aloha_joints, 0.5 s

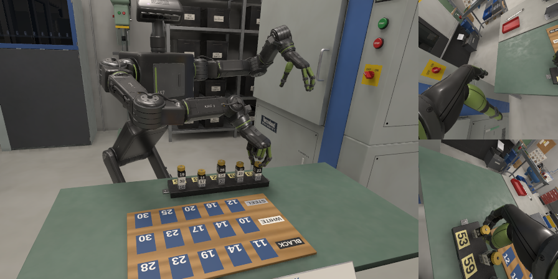R joints 76 12 -87 88 42 -73 67, 537 57 90, 1 0 -100, 97 25 1, 16, tips 12 31 123, 24 63 125, 6 61 125, -10 42 56, -22 42 51. L joints 93 64 -62 103 76 -90 35, 501 329 336, 0 0 -100, -100 0 0, 96, tips 15 12 123, 21 -106 124, 4 -106 125, -13 -107 122, -28 -104 102. Torso joints 351. Base. Camera 994 -674 480, -65 68 -34, 71 70 3
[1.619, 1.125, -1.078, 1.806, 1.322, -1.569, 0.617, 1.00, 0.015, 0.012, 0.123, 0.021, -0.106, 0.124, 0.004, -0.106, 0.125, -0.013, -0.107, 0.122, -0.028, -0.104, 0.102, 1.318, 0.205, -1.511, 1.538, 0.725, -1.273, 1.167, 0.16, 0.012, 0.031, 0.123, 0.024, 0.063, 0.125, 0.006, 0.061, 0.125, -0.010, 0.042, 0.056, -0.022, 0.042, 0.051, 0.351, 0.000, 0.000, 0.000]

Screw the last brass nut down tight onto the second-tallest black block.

[1.619, 1.126, -1.077, 1.806, 1.322, -1.568, 0.616, 1.00, 0.015, 0.012, 0.123, 0.021, -0.106, 0.124, 0.004, -0.106, 0.125, -0.013, -0.107, 0.122, -0.028, -0.104, 0.102, 1.313, 0.117, -1.510, 1.487, 0.666, -1.464, 1.419, 0.01, 0.025, 0.059, 0.112, 0.021, 0.047, 0.119, 0.006, 0.047, 0.119, -0.011, 0.042, 0.056, -0.022, 0.042, 0.051, 0.351, 0.000, 0.000, 0.000]
